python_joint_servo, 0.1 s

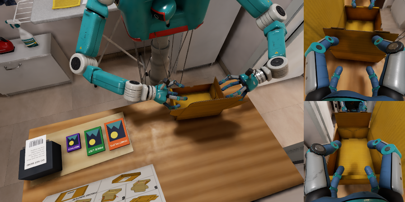R joints 31 40 -35 99 -80 46 -99, 470 -78 102, 19 92 -35, 65 -39 -66, 72, tips 0 -43 123, 42 0 123, 0 43 123, -43 0 124. L joints 51 46 -51 77 -59 62 -120, 512 135 91, -4 -84 -54, -73 -34 59, 87, tips 0 52 123, 48 0 123, 0 -49 123, -49 0 123. Torso joints 481. Base. Camera 781 -302 708, -47 14 -87, 30 95 -1
right.servo_j([0.546, 0.694, -0.619, 1.734, -1.402, 0.802, -1.722])
right.gripper.move(0.072)
right.move_thumb(0.000, -0.043, 0.123)
right.move_index(0.042, 0.000, 0.123)
right.move_middle(0.000, 0.043, 0.123)
right.move_ring(-0.043, 0.000, 0.124)
left.servo_j([0.886, 0.804, -0.883, 1.347, -1.030, 1.080, -2.095])
left.gripper.move(0.087)
left.move_thumb(0.000, 0.052, 0.123)
left.move_index(0.048, 0.000, 0.123)
left.move_middle(0.000, -0.049, 0.123)
left.move_ring(-0.049, 0.000, 0.123)
torso.move(0.481)
base.move(0.000, 0.000, 0.000)

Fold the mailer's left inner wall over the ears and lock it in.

right.servo_j([0.535, 0.682, -0.623, 1.722, -1.402, 0.800, -1.746])
right.gripper.move(0.074)
right.move_middle(0.000, 0.046, 0.123)
right.move_ring(-0.054, 0.000, 0.122)
left.servo_j([0.943, 0.771, -0.947, 1.355, -1.102, 1.064, -2.025])
left.gripper.move(0.086)
left.move_thumb(0.000, 0.050, 0.123)
left.move_index(0.049, 0.000, 0.123)
